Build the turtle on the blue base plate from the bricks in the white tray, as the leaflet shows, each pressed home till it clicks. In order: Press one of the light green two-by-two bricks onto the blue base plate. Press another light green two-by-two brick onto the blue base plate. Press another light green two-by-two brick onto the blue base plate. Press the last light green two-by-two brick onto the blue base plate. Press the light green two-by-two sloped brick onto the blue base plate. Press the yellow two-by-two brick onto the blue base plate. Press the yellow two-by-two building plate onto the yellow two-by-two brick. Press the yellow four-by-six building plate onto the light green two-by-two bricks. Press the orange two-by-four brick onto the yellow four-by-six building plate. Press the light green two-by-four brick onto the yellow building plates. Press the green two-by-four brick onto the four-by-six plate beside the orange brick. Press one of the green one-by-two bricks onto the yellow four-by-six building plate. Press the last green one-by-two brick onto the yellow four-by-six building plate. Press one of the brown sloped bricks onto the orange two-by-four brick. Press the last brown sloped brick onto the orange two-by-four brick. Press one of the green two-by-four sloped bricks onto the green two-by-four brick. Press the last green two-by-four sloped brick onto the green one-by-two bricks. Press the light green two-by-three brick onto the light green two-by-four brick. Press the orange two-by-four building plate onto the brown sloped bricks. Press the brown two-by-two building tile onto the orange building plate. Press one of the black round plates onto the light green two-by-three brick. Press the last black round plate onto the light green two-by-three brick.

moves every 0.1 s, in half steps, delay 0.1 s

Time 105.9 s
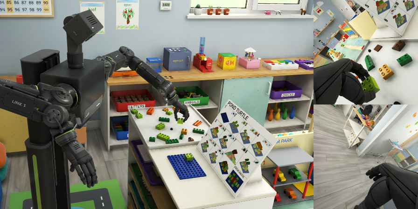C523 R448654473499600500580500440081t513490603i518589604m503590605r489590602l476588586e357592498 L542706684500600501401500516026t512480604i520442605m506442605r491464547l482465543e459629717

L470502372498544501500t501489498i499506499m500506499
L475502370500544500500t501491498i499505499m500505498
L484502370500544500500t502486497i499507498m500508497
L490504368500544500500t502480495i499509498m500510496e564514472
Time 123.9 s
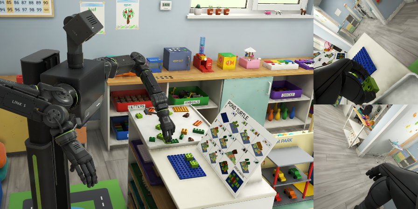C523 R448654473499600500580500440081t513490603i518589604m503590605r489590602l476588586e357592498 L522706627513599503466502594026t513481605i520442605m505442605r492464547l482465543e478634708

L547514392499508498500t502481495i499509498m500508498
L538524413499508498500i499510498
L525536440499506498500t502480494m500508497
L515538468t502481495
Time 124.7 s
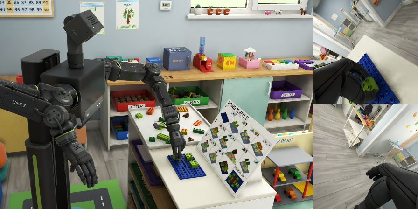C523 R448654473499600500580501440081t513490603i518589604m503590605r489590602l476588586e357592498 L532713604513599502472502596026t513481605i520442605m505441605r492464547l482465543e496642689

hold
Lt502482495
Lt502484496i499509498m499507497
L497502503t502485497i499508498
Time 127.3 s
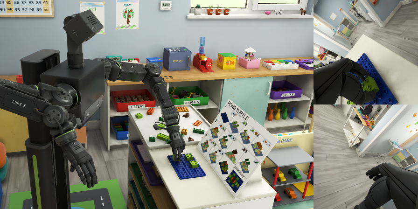C523 R448654473499600500580501440081t513490603i518589604m503590605r489590602l476588586e357592498 L532715603513599503473501596026t513480605i520442605m505441605r492464547l482465543e497642688

L498506501t502478493m500510496
L498506501i499511497m499510497
Lt502479494m499509497
hold
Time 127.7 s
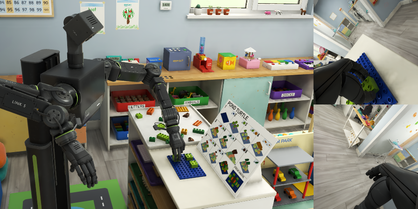C523 R448654473499600500580501440081t513490603i518589604m503590605r489590602l476588586e357592498 L532715603513599503473501596026t513480604i520442605m505442605r492464547l482465543e497643688

Lm500509497
Lt502480494i499510497
hold
Lt501482495i499510498m500508498
L498508501t502481495
L498512501t502477493i498512497m500510497e505494496
L499516503t502478494i498511497e504500494
L501518502t502480494m500509497e503500497
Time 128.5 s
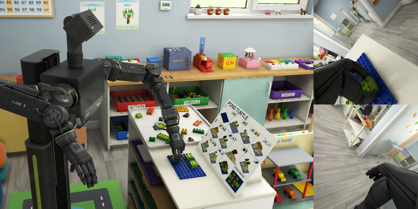C523 R448654473500600500580501440081t513490603i518589604m503590605r489590602l476588586e358592498 L532716603513599503473501596026t513480605i520442605m505442605r492464547l482465543e497643688

L501520502i499510497
L499520503t502481495
Lt502476493i499511497m499509497
L499516503t503469489i498514496m499512496
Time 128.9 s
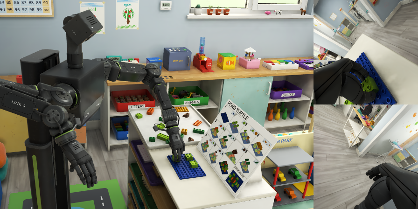C523 R448654473500600500580500440081t513490603i518589604m503590605r489590602l476588586e358592498 L532716603514599503473501596026t513481604i520442605m505442604r492464547l482465543e497643688

L499508503t504467487i498515495m499513495
L499500503t505466487i498516495m500514495
Li499516495
Lt504468488m500513495
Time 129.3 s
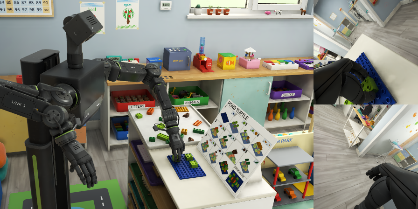C523 R448654473499600500580501440081t513490603i518589604m503590605r489590602l476588586e357592498 L532716603513599503473501596026t512480604i519442605m505442605r492464547l482465543e497643688

L499502503t503472490i499513496m500511496
Lt502478493i499511497m500509497
Lt502482495i499509498m500507498
Lt501485496i499507498m499506498
L498502501t501492498i499504499m500503499
Lt499500500i500501500m500501500
Lt500501500i500499500m501500500
Lt500501500i500499500m500499500
Lt500501500i500498500m500498500
Lt500502500i500497500m500497500
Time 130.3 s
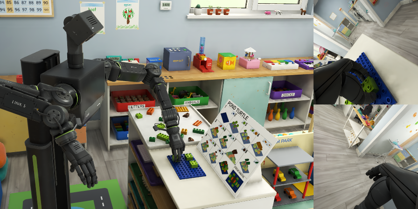C523 R448654473499600500580501440081t513490603i518589604m503590605r489590602l476588586e357592498 L532716603513599503473501596030t513483605i520440605m506440605r492464547l482465543e497643688

Lt500508500i500492500m500492500r500500502l500500502
Lr500501503l500501503
Lt500505500r500502506l501502503
Lr500501504l501501504
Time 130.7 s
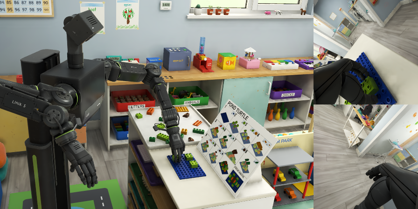C523 R448654473499600500580501440081t513490603i518589604m503590605r489590602l476588586e357592498 L532716603513599503473501596044t513490605i520433605m505433605r492465549l482466545e497643688

Ll500500503
Lr500500502l500500503
Lt500499500
Lr500500502
L498500501l500500501
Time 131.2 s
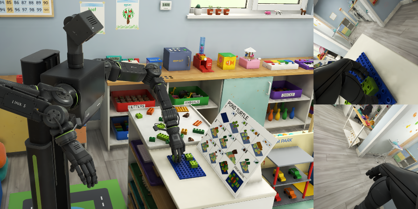C523 R448654473499600500580501440081t513490603i518589604m503590605r489590602l476588586e357592498 L532716603513599503473501596045t513490605i520432605m505432605r492466554l482467550e497643688

L498498501r500500501
L499492503
L499482503
L497466508500498500500
L492452516500496500500
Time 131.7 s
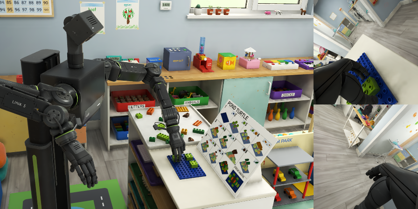C523 R448654473499600500580501440081t513490603i518589604m503590605r489590602l476588586e357592498 L532714604513599503473501596045t513490605i520432605m505432605r492466555l482467550e497642688

L482450542499494503500
L467460578500490504500
L456476609499488507500
L450490626499486507500
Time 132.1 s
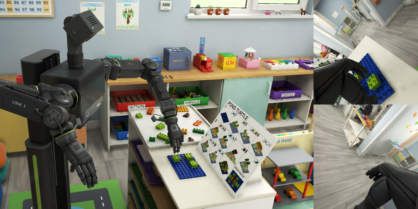C523 R448654473499600500580501440081t513490603i518589604m503590605r489590602l476588586e357592498 L528706612512599503469501595045t513490605i520432605m505432605r492466555l482467550e492638695

L447496631497486508500
L446500632499486507500
L444500633499488507500
L444502633499488507500
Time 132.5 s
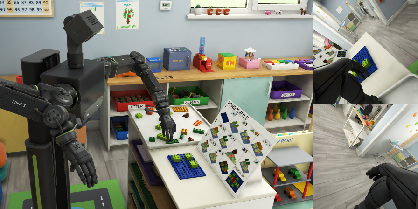C523 R448654473499600500580501440081t513490603i518589604m503590605r489590602l476588586e357592498 L520705634508600502461501592045t513490605i520432605m505432605r492466555l482467550e475633710

L446502632499490507500
L446502632498490505500
L446500632498490505500e374472525
L446500634498490505500e375478516
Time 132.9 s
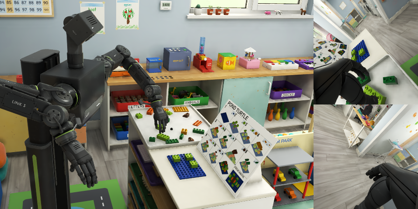C523 R448654473500600500580501440081t513490603i518589604m503590605r489590602l476588586e357592498 L510705656505600501456501590045t513490605i520432605m505432605r492466555l482467550e454627719

L446500634498490505500e380488508
L446500632500492504500
L446502632500492504500
L446502632
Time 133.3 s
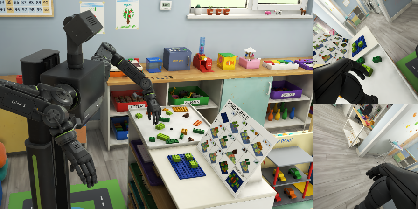C523 R448654473500600500580500440081t513490603i518589604m503590605r489590602l476588586e357592498 L501704678502600501451501587045t513490605i520432605m505432605r492466555l482467550e433624721

L446502632499494503500
L446500632499496503500
L449502629499496503500
L452502621
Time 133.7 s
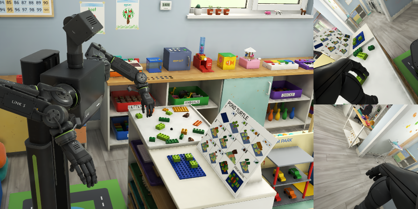C523 R448654473500600500580500440081t513490603i518589604m503590605r489590602l476588586e357592498 L492704700501600500448501585045t513490605i520432605m505432605r492466555l482467550e419625719

L458502605501498502500
L464500588
L474502563
L485502536
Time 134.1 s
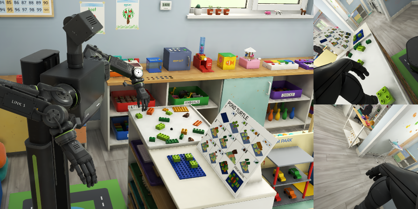C523 R448654473500600500580500440081t513490603i518589604m503590605r489590602l476588586e357592498 L485704717501600499447501585045t513490605i520432605m505432605r492466555l482467550e414627718

hold
hold
hold
hold
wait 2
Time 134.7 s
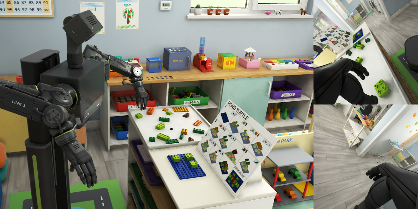C523 R448654473500600500580500440081t513490603i518589604m503590605r489590602l476588586e357592498 L484704720500600500447500585045t513490605i520432605m505432605r492466555l482467550e414627717

L503502497
hold
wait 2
L495522493
L489542489
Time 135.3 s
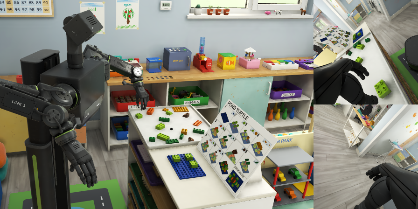C523 R448654473500600500580500440081t513490603i518589604m503590605r489590602l476588586e357592498 L484704720500600500447500585045t513490605i520432605m505432605r492466555l482467550e414627717

L489556489
L493554494
L498548496
L501538497
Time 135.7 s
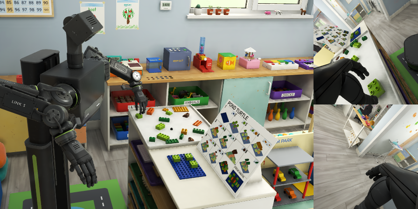C523 R448654473500600500580500440081t513490603i518589604m503590605r489590602l476588586e357592498 L483711719500600499447501585045t513490605i520432605m505432605r492466555l482467550e415630718

L501524497
L500512500503500501500
hold
hold
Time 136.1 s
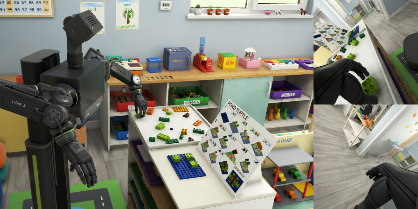C523 R448654473500600500580500440081t513490603i518589604m503590605r489590602l476588586e357592498 L483716719500600500447500585045t513490605i520432605m505432605r492466555l482467550e417632718

L500502500500500500500
hold
Lt500494500i500506500m500505500
Lt500489500i500511500m500511500
Lt500494500i499503500m500503500
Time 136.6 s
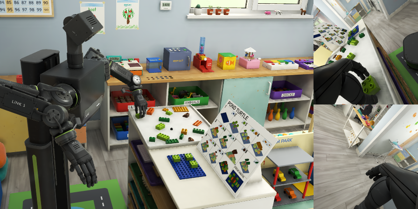C523 R448654473500600500580500440081t513490603i518589604m503590605r489590602l476588586e357592498 L483716719500600500447500585040t513487605i520435605m505434605r492466555l482467550e417632718

Lt501481495i499509498m500509497r500500499l500500498
Lt500501500i500504500m500504500r500500501l501500500
Lt501490498i499507499m500506499r499500500
Lt503474491i498514496m499513495r500500498l500500498
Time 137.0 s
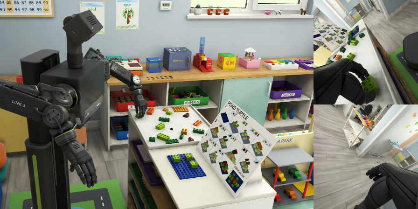C523 R448654473500600500580500440081t513490603i518589604m503590605r489590602l476588586e357592498 L483716719500600500447500585029t513482604i520441605m506440605r492466555l482467550e417632718

Lt505459480i498519493m499518492l500500498
L499496498i498519493
L499484498t505460480i498521493m499519492r500500498l501500498
L499468498t504462482i498520493r500500498
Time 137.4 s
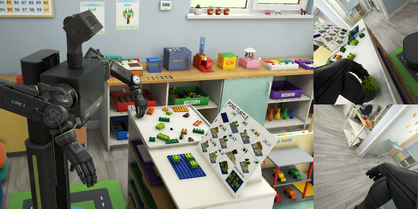C523 R448654473500600500580500440081t513490603i518589604m503590605r489590602l476588586e357592498 L483715719500600500447500585025t513479604i520441605m506441605r492466553l482467548e417632718

L500454500t503468486i498517495m499516494r500500498
L502454499t502474490i498514496m500513495r500500498l500500498
L500470500t502479493i498511497m500510497r500500498
Lt502483495i499509498m500508498r500500498l500500498
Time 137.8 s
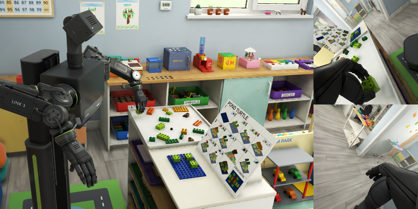C523 R448654473500600500580500440081t513490603i518589604m503590605r489590602l476588586e357592498 L483708719500600500447500585026t513480604i520441605m505441605r492466550l483467545e414629717

Lt501485496i500508498m499507498r500500498l500499498
Lt501487497i500507499r499499498
Lm500506498
L503502497t502480495i499510498m500509497l500499500
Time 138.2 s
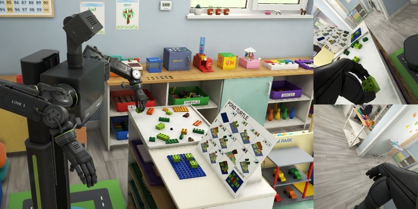C523 R448654473500600500580500440081t513490603i518589604m503590605r489590602l476588586e357592498 L483707719500600500447500585027t513481604i520441605m505441605r492466548l482466543e414628717

L510498481t503473490i498513496m500512495r500499499
L517496461t503472490i498514496m499513495l500499500
L528496435t503472490i498515496m499514495r500499499
L536496414
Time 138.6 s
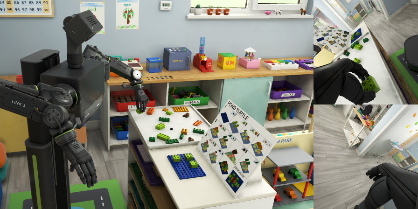C523 R448654473500600500580500440081t513490603i518589604m503590605r489590602l476588586e357592498 L484707716500600500447500585026t513480604i520441605m506441605r492465547l482465543e414628717

L544498396500502500500t502474491i499514496m500513496r500499500
L550500383t502477493i499512497m500511497
L551502376497504499500t502480494i499510497m499509497
L552502373497504499500t501484496i499509498m499508498
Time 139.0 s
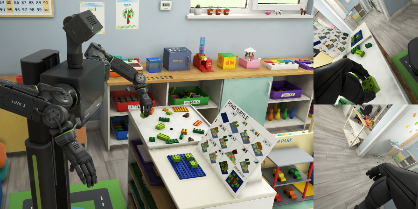C523 R448654473500600500580500440081t513490603i518589604m503590605r489590602l476588586e357592498 L491706700499600501448499585026t512480604i520442605m506441605r492464547l482465543e419625719

L552502373497504499500t501486497i499507498m499507498
L552500373497504499500t501488497m500506498
L552500373497506499500i499506498
L552500373497506499500t502485497i499507499m500507498
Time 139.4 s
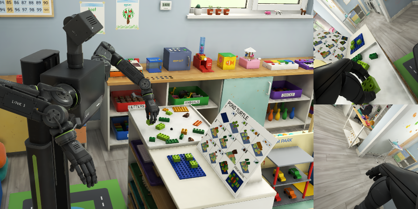C523 R448654473500600500580500440081t513490603i518589604m503590605r489590602l476588586e357592498 L501706676499600500450500587027t512481605i520442605m505441605r492464547l482465543e432624721

L552502373499508498500t502479494i499510498m500509497
L552502373499508498500t503471490i499514496m499513495
L552500373499508498500t503472490
L550500374497508499500t502475491i498513496m499512495
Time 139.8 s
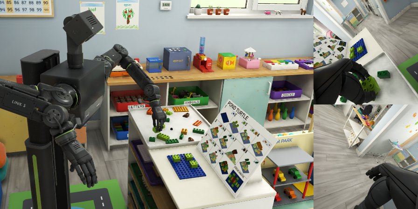C523 R448654473499600500580500440081t513490603i518589604m503590605r489590602l476588586e357592498 L510706655500600500454500589026t513480604i520442605m505441605r492464547l482465543e450627719

L550500374497508499500t502477493i498512497m500511496e616528457
L551500376499508498500t502479493i499511497m500510496
L554500377499508498500t502481495i499510498m500509497
L554502377499510498500t501483496i499509498m499508498
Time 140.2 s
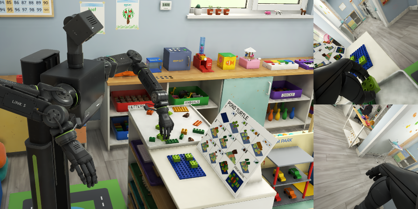C523 R448654473499600500580500440081t513490603i518589604m503590605r489590602l476588586e357592498 L518706634500600499459501591026t513480604i520442605m506441605r492464547l482465543e470632713

L551502376499510498500t501485496i499508498m499507498
L551500376499510498500t501487497i499507498m500506498
L551502376499512498500t501488497i499506498e593514404
L552504378499512498500t501485497i499507499e586508398
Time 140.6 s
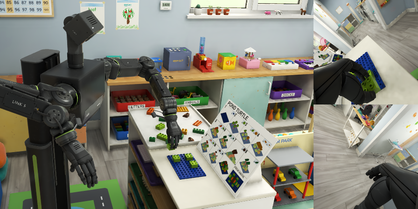C523 R448654473499600500580501440081t513490603i518589604m503590605r489590602l476588586e357592498 L527706612500600499464501593027t513481605i520441605m505441605r492464547l482465543e489636699

L549510387499512498500t502479494i499510498m499509497e573510399
L542518401499510498500t502475492i499513497m499512496
L531530427499508498500t502476492
L522540454t502479493i499511496m500511496
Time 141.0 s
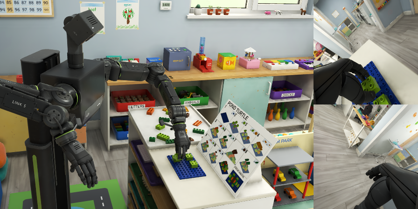C523 R448654473499600500580501440081t513490603i518589604m503590605r489590602l476588586e357592498 L535708593499600499471501596026t513480605i520442606m505441605r492464547l482465543e502639682

L511534478t502480494i499510497m500510496
L507520495499502498500t501482495m500509497
Lt502479494m499510497
Lt502478493i499511497
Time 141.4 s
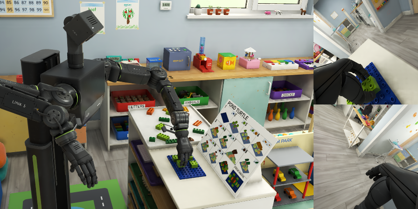C523 R448654473499600500580501440081t513490603i518589604m503590605r489590602l476588586e357592498 L537713589500600498473501596026t513481604i520442605m506442605r492464547l482465543e505642675

Lm499510496
Lt502479494
hold
hold
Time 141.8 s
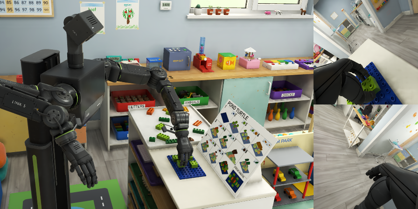C523 R448654473499600500580501440081t513490603i518589604m503590605r489590602l476588586e357592498 L537713589500600498473502596026t513481604i520442605m505442605r492464547l482465543e505642675

L497500503
Lt502480495i499510498m500509497
hold
hold
Lt502482495i498509498m499508497
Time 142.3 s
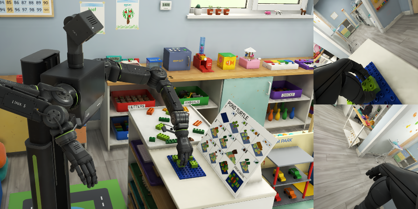C523 R448654473499600500580501440081t513490603i518589604m503590605r489590602l476588586e357592498 L537713589500600498473502596026t513481605i520442605m506442605r492464547l482465543e504642675

Lt501484496i498508498m499507498
Lt501486496i499507498m499506498
L497502499501498502500t501486497
L498506496502496504500
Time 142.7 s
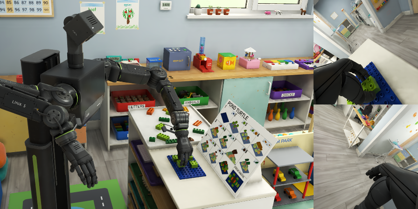C523 R448654473499600500580501440081t513490603i518589604m503590605r489590602l476588586e357592498 L537713589500600498473502596027t513481605i520442605m505441605r492464547l482465543e504642676

L498506494502496504500t502479494i499510498m500509497
L498506496t502475492i499512497m500511496
hold
Lt502477493
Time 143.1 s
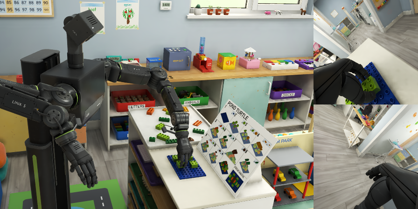C523 R448654473499600500580501440081t513490603i518589604m503590605r489590602l476588586e357592498 L537714588498600499471500596026t513481605i520442605m505442605r492464547l482465543e505643674

Lt502479494i498511497m499510497
Lt502480494i498510497
Lt502483496i498508498m499508498
Lt502484496i499508498m500507497
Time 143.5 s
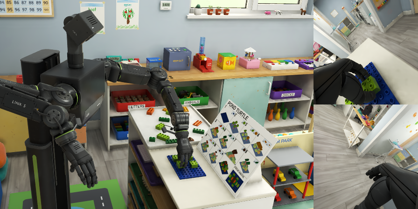C523 R448654473499600500580501440081t513490603i518589604m503590605r489590602l476588586e357592498 L537714588498600499471500596026t513481605i520442605m505441605r492464547l482465543e505643674

L501504502t502485496
L501506502t501485496i500508498
Lt501483496m500507498
L498506501t502477493i499511497m499510497
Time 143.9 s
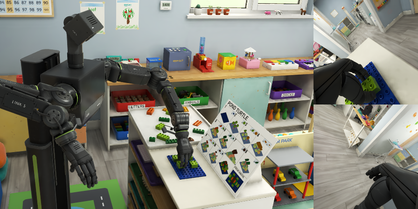C523 R448654473499600500580501440081t513490603i518589604m503590605r489590602l476588586e357592498 L537714588498600499471500596027t513481605i520442605m506442605r492464547l482465543e505643674

L498506501t502474491i498512496m499511496
L498506501t502475492
L498506501t502476493i499512497
L498506501t502475492i499513497m500512496
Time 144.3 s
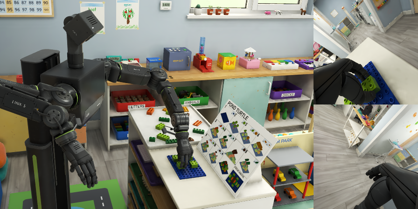C523 R448654473499600500580501440081t513490603i518589604m503590605r489590602l476588586e357592498 L537715588498600499471500596026t513480604i519442605m505441605r492464547l482465543e505643674

hold
Lt502478493i498511497m500510496
Lt502481495i499509498m499509498
Lt502483496i499508498m499508498
